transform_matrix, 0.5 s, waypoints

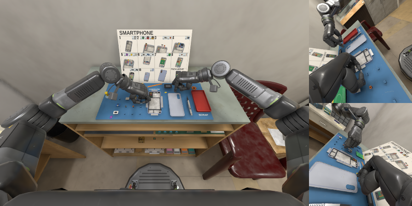R 505 -119 66, 9 33 -94, 24 91 34, 0, tips 21 45 80, 17 48 125, 6 44 75, -10 40 66, -23 39 60. L 440 67 36, 2 -1 -100, -8 100 -2, 2, tips 18 -34 106, 19 -57 108, 7 -44 67, -10 -41 60, -21 -40 55. Base. Head 0 50. Camera 89 0 494, 61 0 -79, 0 -100 0
right matrix: -0.967 0.241 0.088 0.505 0.257 0.909 0.329 -0.119 -0.001 0.340 -0.940 0.066; gripper: 0.000; thumb: 0.021 0.045 0.080; index: 0.017 0.048 0.125; middle: 0.006 0.044 0.075; ring: -0.010 0.040 0.066; little: -0.023 0.039 0.060
left matrix: -0.997 -0.077 0.024 0.440 -0.077 0.997 -0.015 0.067 -0.023 -0.017 -1.000 0.036; gripper: 0.002; thumb: 0.018 -0.034 0.106; index: 0.019 -0.057 0.108; middle: 0.007 -0.044 0.067; ring: -0.010 -0.041 0.060; little: -0.021 -0.040 0.055
base: 0.000 0.000 0.000
head: -0.002 0.874

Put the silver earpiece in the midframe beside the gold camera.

right matrix: -0.967 0.241 0.089 0.505 0.257 0.909 0.329 -0.119 -0.001 0.341 -0.940 0.066; index: 0.018 0.048 0.125; middle: 0.006 0.043 0.075; little: -0.022 0.038 0.060
left matrix: -0.968 -0.069 0.239 0.530 -0.057 0.997 0.055 0.006 -0.242 0.040 -0.969 0.038; gripper: 0.000; thumb: 0.017 -0.037 0.104; index: 0.019 -0.053 0.106; ring: -0.010 -0.042 0.058; little: -0.021 -0.040 0.054
head: -0.004 0.872
